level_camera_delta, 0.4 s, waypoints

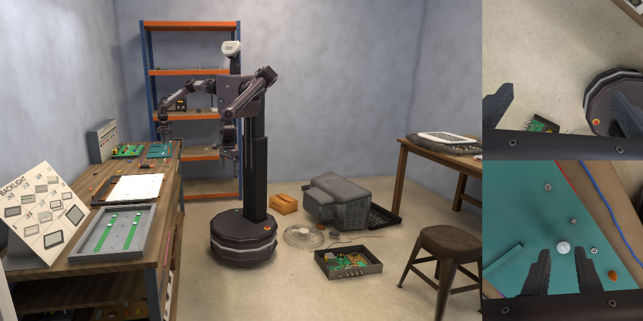R -625 597 2461, 0 100 0, 93 0 -36, 26. L -66 521 1508, 0 100 0, -61 0 79, 110. Base. Camera 1418, 0 30 96, 100 1 0

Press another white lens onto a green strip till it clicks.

R500530497500499500500 L500500500500500500500 B500500500
